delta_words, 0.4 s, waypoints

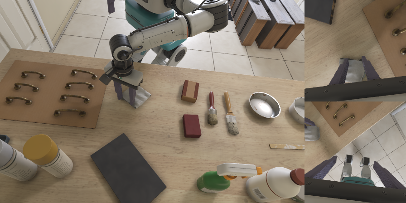R -169 416 750, 0 100 0, -65 0 76, 128. L -54 636 433, 3 100 -2, -90 3 43, 46. Camera 666, 7 83 55, 100 -8 0

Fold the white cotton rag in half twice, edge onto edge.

R right 0 L left 1 down 19 away 1 tipaway 0 open 5
